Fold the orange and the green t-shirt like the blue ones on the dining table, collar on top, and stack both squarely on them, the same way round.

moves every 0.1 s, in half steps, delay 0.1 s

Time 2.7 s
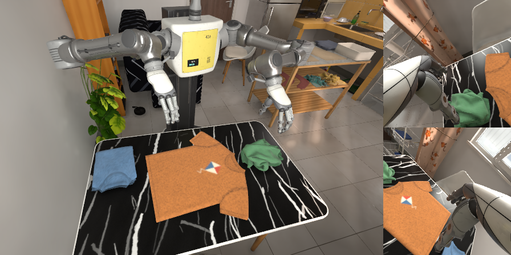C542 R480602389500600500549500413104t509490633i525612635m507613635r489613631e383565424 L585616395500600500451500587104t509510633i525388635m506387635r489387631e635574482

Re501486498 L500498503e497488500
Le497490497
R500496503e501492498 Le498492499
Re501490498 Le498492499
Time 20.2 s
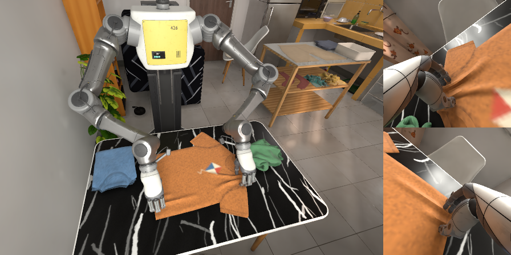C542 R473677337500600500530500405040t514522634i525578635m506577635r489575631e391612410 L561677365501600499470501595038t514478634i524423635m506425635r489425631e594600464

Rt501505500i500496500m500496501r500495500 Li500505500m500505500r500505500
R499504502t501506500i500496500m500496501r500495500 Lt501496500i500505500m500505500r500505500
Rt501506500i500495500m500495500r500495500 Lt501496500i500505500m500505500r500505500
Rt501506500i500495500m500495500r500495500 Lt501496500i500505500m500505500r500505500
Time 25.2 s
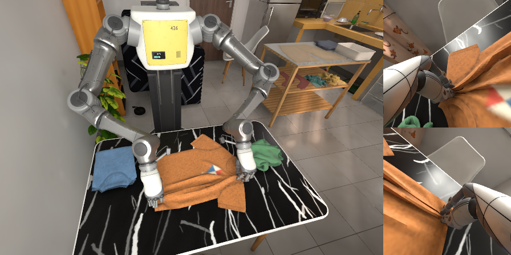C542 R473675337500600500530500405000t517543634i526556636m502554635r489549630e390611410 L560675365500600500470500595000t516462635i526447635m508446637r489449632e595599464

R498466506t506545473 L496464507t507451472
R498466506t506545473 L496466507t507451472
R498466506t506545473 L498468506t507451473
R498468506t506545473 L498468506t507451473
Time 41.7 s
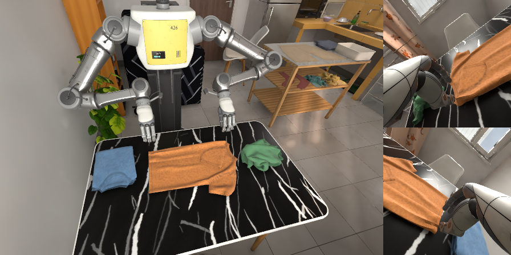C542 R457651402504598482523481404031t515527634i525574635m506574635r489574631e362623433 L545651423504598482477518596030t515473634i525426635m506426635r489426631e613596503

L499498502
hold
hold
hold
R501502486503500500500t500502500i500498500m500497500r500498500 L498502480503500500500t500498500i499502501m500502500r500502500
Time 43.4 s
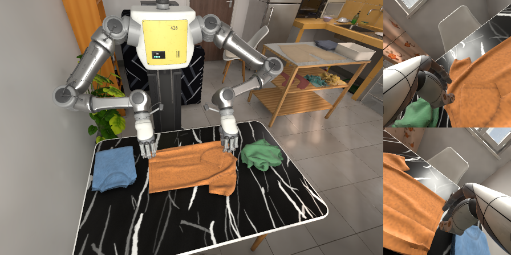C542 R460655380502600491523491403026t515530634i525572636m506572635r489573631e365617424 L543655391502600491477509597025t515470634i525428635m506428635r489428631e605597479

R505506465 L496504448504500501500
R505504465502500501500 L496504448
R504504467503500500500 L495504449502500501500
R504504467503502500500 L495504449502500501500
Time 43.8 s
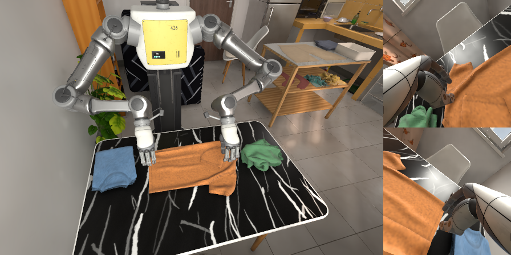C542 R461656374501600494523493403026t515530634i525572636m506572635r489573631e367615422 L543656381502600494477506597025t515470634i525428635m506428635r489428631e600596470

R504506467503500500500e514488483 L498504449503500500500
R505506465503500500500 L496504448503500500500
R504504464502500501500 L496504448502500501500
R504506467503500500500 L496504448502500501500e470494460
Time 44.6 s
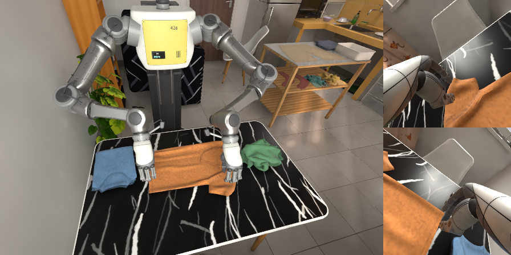C542 R463660357501600500523500403026t515530634i525572636m506572635r489573631e373611416 L541660356500600500477500597025t515470634i525428635m506428635r489428631e588596454

R503532477 L498532470
R504542483 L499540479
R501546486 L500546482
R499548492e513516506 L498550490e472524490
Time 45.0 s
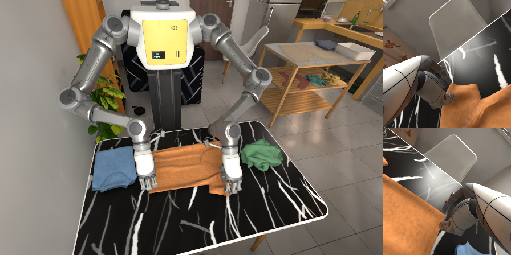C542 R464666352500600501523501403026t515530634i525572636m506572635r489573631e377613415 L541666350500600501477499597025t515470634i525428635m506428635r489428631e581598449

R500546500e512516507 L498548499
R500528503 L500530503
R500508503
hold
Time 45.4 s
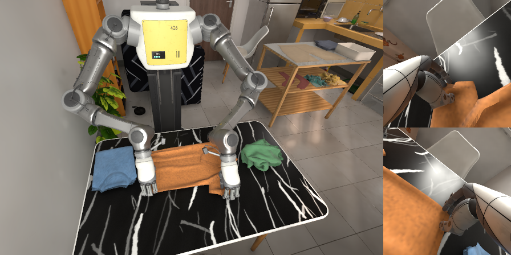C542 R464676351500600500523500403026t515530634i525572636m506572635r489573631e379616417 L541676348500600501477500597025t515470634i525428635m506428635r489428631e577603449

hold
R499498502
hold
R499500502
R499502502 L500502503
R500504503 L500504503
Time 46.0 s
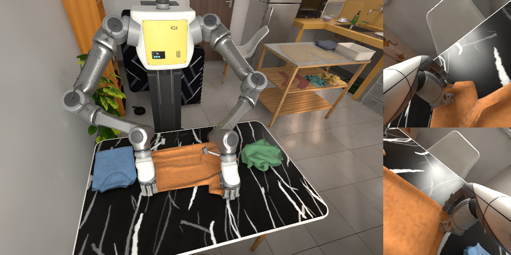C542 R464676351500600500523500403026t515530634i525572636m506572635r489573631e379616417 L540676348500600500477500597025t515470634i525428635m506428635r489428631e577603449

R500504503 L499504502
R500504503 L499504502
R500504503 L500504503
Rt500499500 L500504503
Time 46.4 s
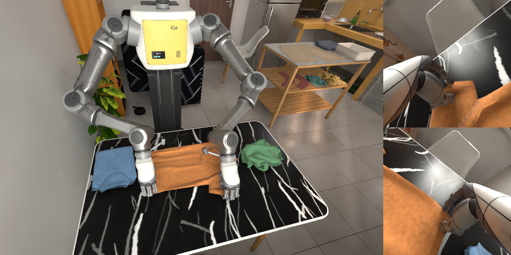C542 R464677351500600500523500403026t515530634i525572636m506572635r489573631e379617417 L540677348500600500477500597025t515470634i525428635m506429635r489428631e577603449

hold
L500506503
Lt500501501
Rt500499500 Lm500499501
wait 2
Rt500501500i500497499m500499500r500499500 Lt500498500i500501500m500501501
Rt501504500i500494500m500496500r500496500 Lt501494500i500505500m500504500r500504500
Ri500495500 L500504503m500505500
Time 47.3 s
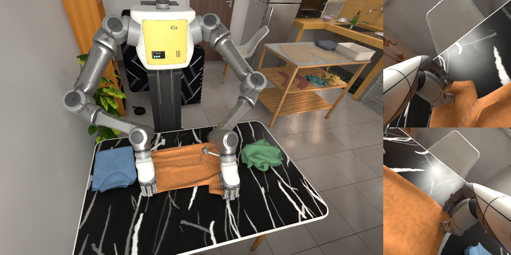C542 R464677351500600500523500403026t515530634i525572636m506571635r489573631e379617417 L541677348500600500477500597025t515470635i525428635m506429635r489428631e577603449

R500504500t501504500i500496500m500496500r500495500 Lt501494500i500505500m500505500r500504500
Rt501504500i500494500m500496500r500496500 Lt501494499i500505500m500504500r500504500
Rt501504500m500496500r500495500 Lt501494499i500505500m500504500r500504500
R500504503t501505500i500494500m500496500r500495500 L500506503t501494500i500505500m500504500r500504500
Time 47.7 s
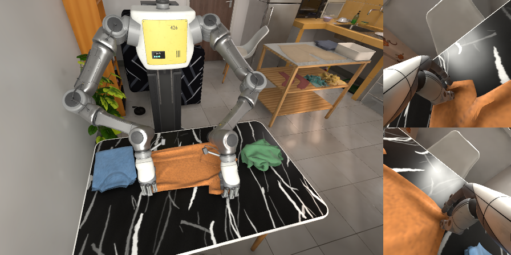C542 R464677351500600500523500403016t516533634i525565636m506566635r489566631e379617417 L540677348500600500477500597013t516464635i525435635m506435635r489433631e577603449

Rt501505500i500494500m500496500r500495500 Li500505500m500504500r500504500
Rt501505500i500494500m500496501r500495500 Lt501495500i500505500m500504501r500504500
Rt501505500i500493499m500496500r500495500 Lt501493500i500506500m500504501r500504500
Rt501505500i500493499m500495500r500495500 Li500506500m500505500r500504500
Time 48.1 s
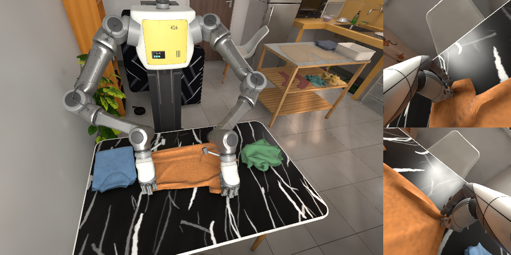C542 R464677351500600500523500403005t516538635i525558636m506561635r489560631e379617417 L540677348500600500477500597003t517460635i525441636m506440635r489438631e577603449

Rt501506500m500495500r500495500 L502506501t501497499i500507499m500506500r500504500
Rt500502499m500495500r500495500 L502506501m500506499r500504500
Rm500494499r500496500 Lt501492498i499503499m500501499r500505500
Rt502514496i498494498m500497498 Lt503475492i496511496m500504497r500505500
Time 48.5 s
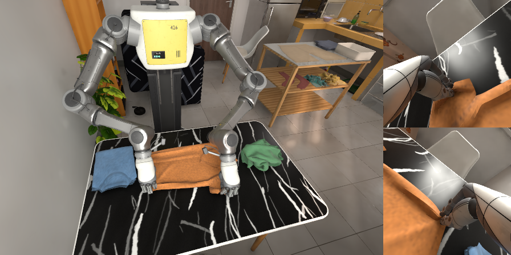C542 R464676351500600500523500403000t516538636i526553635m506556636r489554631e379617417 L540676348500600500477500597000t517461636i526446636m506445636r489443631e577603449

R497504503t504531489i495486494m499494496 L500504503t505459482i494520491m499509495
Rt506546477i493478488m499489493 L500504503t507450471i493527485m499513492
Rt507548473i490477487m499488493 Lt507450471
Rt507545473 Lt507451471m499512493
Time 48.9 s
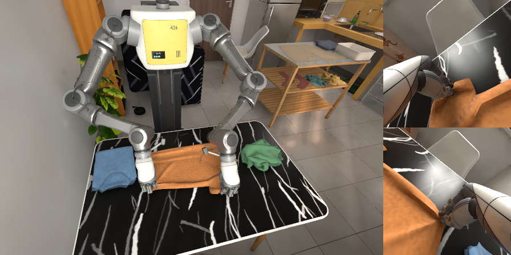C542 R464677351500600500523500403000t517542635i528551635m506553634r489551631e379617417 L540676348500600500477500597000t517458636i525445636m506446635r489448631e577603449

Rt506544473i490475486 Lt507452471i492528485
R500504500t506542474i490473485 Lt507452471
Rt506541475 Lt507452471
R500504503t506540475 Lt507452471
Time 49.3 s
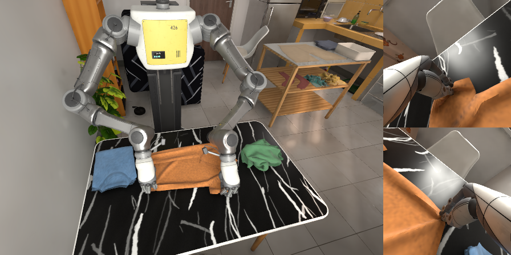C542 R464677351500600500523500403000t518547633i527555636m503551633r489550631e379617417 L540676348500600500477500597000t517456635i526445636m509445635r489448631e577603449

Rt506540475 Lt507452471
R499506502t506540475 Lt507452471
Rt506540475 Lt507452471
R499504502t506540475 L502506501t507452471
Rt506540475 Lt507452471
Rt506540475 L500504503t507452471
Rt505540475 Lt507452471
R499506502t505539476 Lt507452471
Rt505539476 Lt507452471
Rt505539476 Lt507452471
Rt505539476 Lt507452471
Rt505539476 Lt507452471
Rt505539476 Lt507452471
Rt505538476 Lt507452471
Rt505538476 Lt507452471
Rt505538476 Lt507452471
Rt505538476 Lt507452471
R500504503t505538476 L500502503t507452471
R500496503497500500500t505538476 L499490507497500500500t507452471
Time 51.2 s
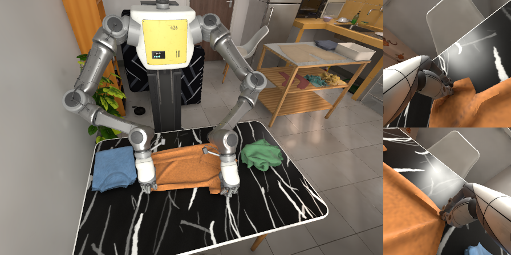C542 R464677351500600500523500403000t518549633i527556636m503551633r489550631e379617417 L540676348500600500477500597000t517456635i526444636m509445635r489448631e577603449

R499488504496500499500t505538476 L500476510496500499500t507452471
R501482506494502501500t505538476 L498466512494500498500t507452471
R499480507493502499500t505538476 L497466516493500499500t507452471
R500482510491500498500t505538476 L495470519493500499500t507452471
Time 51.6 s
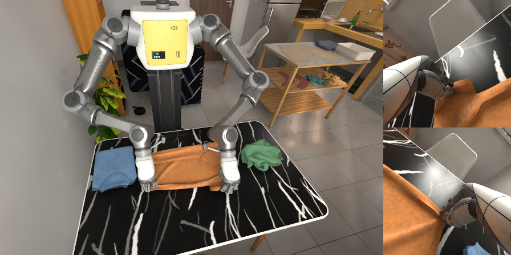C542 R464675351500600497523497403000t518549633i527556636m503551633r489550631e378617418 L540672349501600497477503597000t517456635i526444636m509445635r489448631e580603451

R497486510491500498500t505538476 L497474523491500498500t507452471
R497488510493500499500t505538476 L494474523491500498500t507452471
R498488512491500498500t505538476 L494476526491500498500t507452471
R497490513491500498500t505538476 L494476526491500498500t507452471
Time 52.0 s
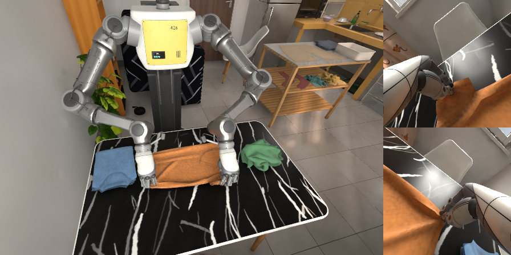C542 R464671353502600491523490403000t518549633i527556636m503551633r489550631e376618420 L539666354502599490477510597000t517456635i526444636m509445635r489448631e584603455

R497490513491500498500t505538476 L493478528493500499500t507452471e515496513
R497490513491500498500t505538476 L493478528493500496500t507452471
R497490513491500498500t505538476 L494480529493500496500t507452471
R497492513490500497500t505538476 L493486531491500498500t507452471
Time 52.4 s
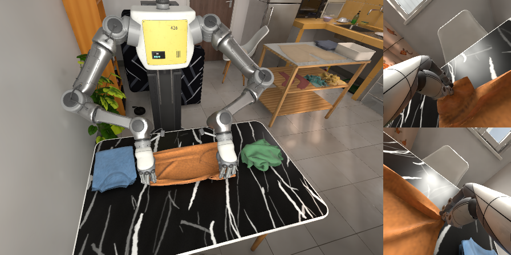C542 R463669355503599484522484404000t518549633i527556636m503551633r489550631e374620422 L538661359504599483477517596000t517456635i526444636m509445635r489448631e588603459

R496496515490500497500t505538476 L493490533490500497500t507452471
R496496515490500497500t505538476 L491490534490500497500t507452471
R496496515490500497500t505538476 L491492536488500498500t507452471
R497496513488500498500t505538476e494506511 L492492535488502498500t507452471
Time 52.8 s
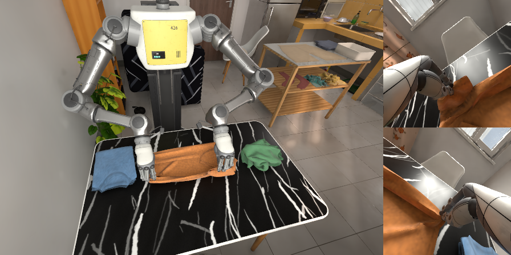C542 R463668357505597477522477405000t518549633i527556636m503551633r489550631e371622426 L537659365506597477477524594000t517456635i526444636m509445635r489448631e591605464

R497494513488500498500t505538476 L492492535491500498500t507452471
R496496515490500497500t505538476 L492492535491500498500t507452471
R496496515491500498500t505538476 L490492531491500498500t507452471e506508515
R498496509494500498500t505538476 L495496519494500498500t507452471
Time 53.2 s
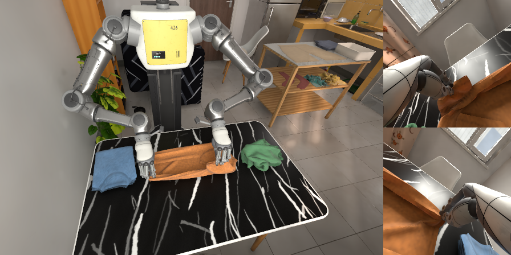C542 R462667360507595469521468408000t518549633i527556636m503551633r489550631e369624429 L535657373507595469478532592000t517456635i526444636m509445635r489448631e593609470

Rt505538476 Lt507452471
R500500500500500500500t505538476 Lt507452471
Rt505538476 Lt507452471
Rt505538476 Lt507452471
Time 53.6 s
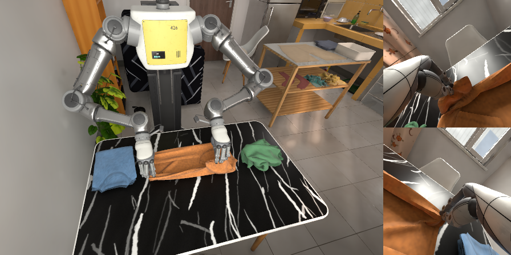C542 R462667360508594467521467408000t518549633i527556636m503551633r489550631e369625430 L534657374508594467478534592000t517456635i526444636m509445635r489448631e593609471

Rt505538476 Lt507452471
Rt505538476 Lt507452471
Rt505538476 Lt507452471
Rt505538476 Lt507452471
R499498504497500500500t505538476 L498500509498500499500t507452471
R497500510493500499500t505538476 L494504521494500498500t507452471
R496500515490500497500t505538476 L493506531491500498500t507452471
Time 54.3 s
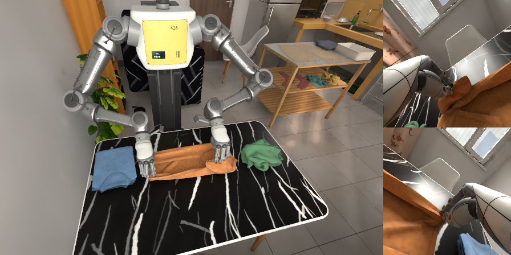C542 R462667361508594467522466408000t518549633i527556636m503551633r489550631e369625430 L534657375508594467478534591000t517456635i526444636m509445635r489448631e593609471

R496500515490500497500t505538476 L492508535488500498500t507452471
R494502513488500498500t505538476 L491510534488500498500t507452471
R494502513488500498500t505538476 L491512534490500497500t507452471e498518522
R496502515490500497500t505538476 L491510534490500497500t507452471e499516520
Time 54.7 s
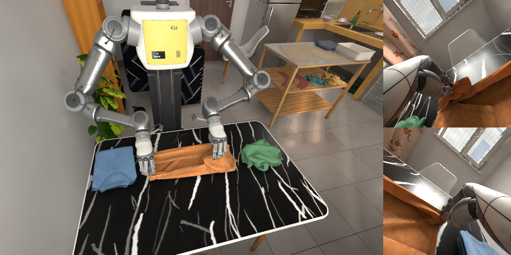C542 R461667363509591460521459411000t518549633i527556636m503551633r489550631e367628434 L533658381509591460479541589000t517456635i526444636m509445635r489448631e593614477

R496502515490500497500t505538476 L491510534490500497500t507452471e498518522
R496502515488500498500t505538476 L491512534490500497500t507452471
R496506515491500498500t505538476 L493516531491500498500t507452471
R496508515491500498500t505538476 L493522528491500498500t507452471
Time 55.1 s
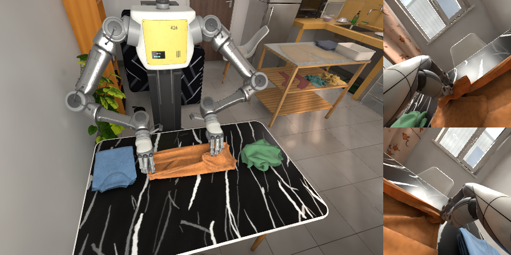C542 R460668366511587452520451415000t518549633i527556636m503551633r489550631e366630438 L531661389512587452480549585000t517456635i526444636m509445635r489448631e593618482

R496510515491500498500t505538476 L491522526491500498500t507452471
R496510515493500496500t505538476 L493522528491500498500t507452471
R497510513493500496500t505538476 L494522526493500499500t507452471
R497510513491500498500t505538476 L493522528493500499500t507452471e496512515
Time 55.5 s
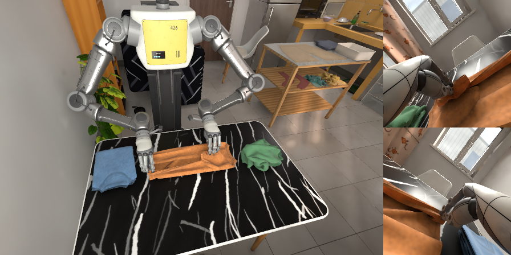C542 R459670368512584448519446418000t518549633i527556636m503552633r489550631e365632442 L530665393513584448480554582000t517456635i526444636m509445635r489448631e592623487

R497508513491500498500t505538476 L493522528491500498500t507452471
R498506512493500499500t505538476 L495516522t507452471
R499504507t505538476 L497508513t507452471
Rt505538476 L499502504498500499500t507452471
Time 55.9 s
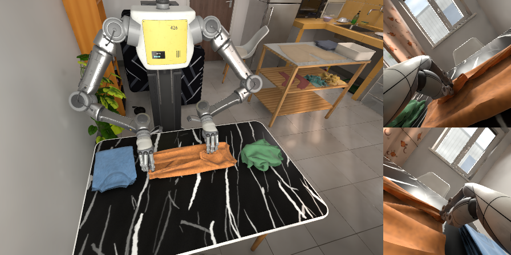C542 R459672371513581443519441421000t518549633i527556636m503552633r489550631e365634446 L528670399514581443481558579000t517456635i526444636m509445635r489448631e590625491

Rt505538476 Lt507452471
R499498502t505538476 Lt507452471
Rt505538476e498494493 Lt507452471
Rt505538476 Lt507452471
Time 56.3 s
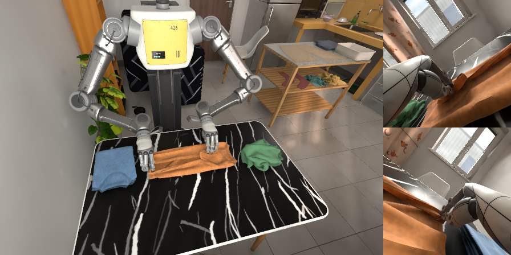C542 R459672371513581443519441421000t518549633i527556636m503552633r489550631e365635446 L528670399514581443481559579000t517456635i526444636m509445635r489448631e590626491

Rt505538476 Lt507452471
Rt505538476 L500498503t507452471
Rt505538476 Lt507452471
Rt505538476 Lt507452471
Rt505538476 Lt507452471
Rt505538476 Lt507452471
Rt505538476 Lt507452471
Rt505538476 Lt507452471
Rt505538476 Lt507452471
Rt505538476 Lt507452471
Rt505538476 Lt507452471
Rt505538476 Lt507452471
Rt505538476 Lt507452471
Rt505538476 Lt507452471
Rt505538476 Lt507452471
Rt505538476 Lt507452471
Rt505538476 Lt507452471
Rt505538476 Lt507452471
Rt505538476 Lt507452471
Rt505538476 Lt507452471
Rt505538476 Lt507452471
Rt505538476 Lt507452471
Rt505538476 Lt507452471
Rt505538476 Lt507452471
Rt505538476 Lt507452471
Rt505538476 Lt507452471
Rt505538476 Lt507452471
Rt505538476 Lt507452471
Rt505538476 Lt507452471
Rt505538476 Lt507452471
Rt505538476 Lt507452471
Rt505538476 Lt507452471
Rt505538476 Lt507452471
Rt505538476 Lt507452471
Rt505538476 Lt507452471
Rt505538476 Lt507452471
Rt505538476 L500502500t507452471
R500500500500500497500t505538476 L501504498t507452471
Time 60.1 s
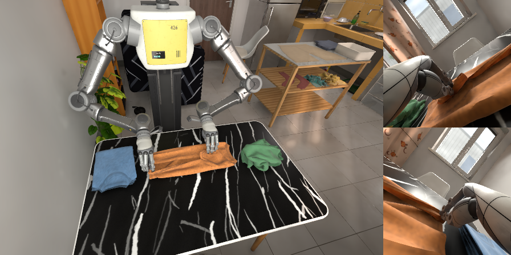C542 R459672371513581443519441421000t518549633i527556636m503552633r489550631e364634445 L528670399514581443481559579000t517456635i526444636m509445635r489448631e590626492

R498500499t505538476 L501506498t507452471
Rt505538476 L500504500t507452471
R499500502500498500500t505538476 Lt507452471
Rt505538476 Lt507452471
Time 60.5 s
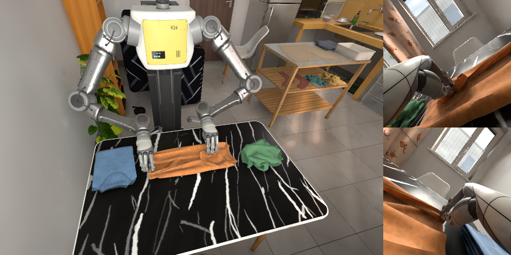C542 R459672370514581443518441421000t518549633i527556636m503552633r489550631e364634445 L529672398514581443481559579000t517456635i526444636m509445635r489448631e590626492

Rt505538476 Lt507452471
Rt505538476 Lt507452471
Rt505538476 Lt507452471
Rt505537477i491473486m503492495 Lt507454473i492527486m497512494
Rt502524486i494482491m503497497r500506501 Lt504467483i495517492m497506496r500495501
Rt499500498i497498497m502508500r500513501 Lt500493495i498499498m498495499r500491500
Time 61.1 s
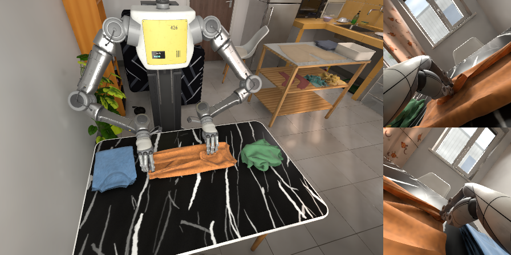C542 R459673371514581443519441421000t518549633i527556636m504552633r489551631e364634445 L529672398514581443481559579000t517456635i526444636m509445635r489448631e590626492

Rt497484502i501510499m500514501r500516500 Lt498510499i500486500m499488500r500487500
Rt497481503i501514500m501515502 Lt498512499i502486500m499487501r500491499
Rt497483502i500510499r500506500 Lt498514500i501490499m499491501r500491500
Rt499494501i499503500m500503501 Lt499505500i500498499
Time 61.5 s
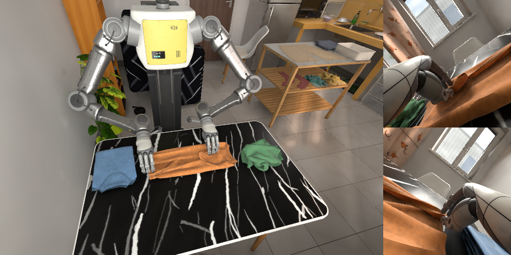C542 R459673370514581443519441421013t516537634i526566636m506567635r489567631e364634445 L529672398514581443481559579014t516463634i525432636m507434635r489436631e590626492

Rt500499500r500501500 Lt500501501i499502500m500500501
Rt500502500m500499500 Lt500497500i499501500m500501500r500501500
Ri500499500 Lt501486497i499506498m500504499r500505500
Lt502478493i499511496m500507497r500505500
